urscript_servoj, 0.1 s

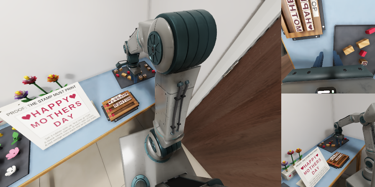R joints -6 9 -1 113 1 59 -102, 470 37 73, 0 1 -100, 96 28 0, 32. Torso joints 327. Camera -5 129 531, 59 -18 -79, -28 -96 0
servoj([-0.1021, 0.1517, -0.0191, 1.9693, 0.0138, 1.0249, -1.7757])
rq_move(181)
set_torso([0.327])

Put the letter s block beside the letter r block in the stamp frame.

servoj([-0.0228, 0.2525, -0.0575, 1.8363, 0.0228, 1.0524, -1.8822])
